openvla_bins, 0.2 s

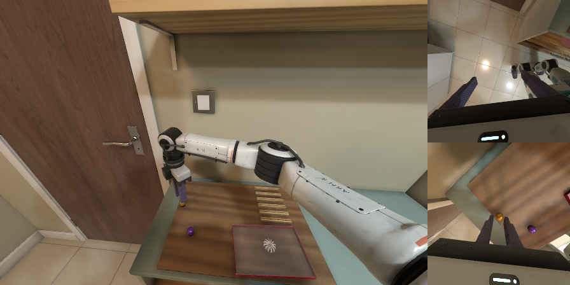R -130 214 569, 0 87 50, 62 39 -68, 30. L -445 312 126, 0 87 50, 93 -18 31, 128. Base. Head -21 30. Camera 530, 0 -87 -50

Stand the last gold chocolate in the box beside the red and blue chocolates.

129 135 130 128 128 128 59 128 128 128 128 128 128 255 128 128 128 128 128
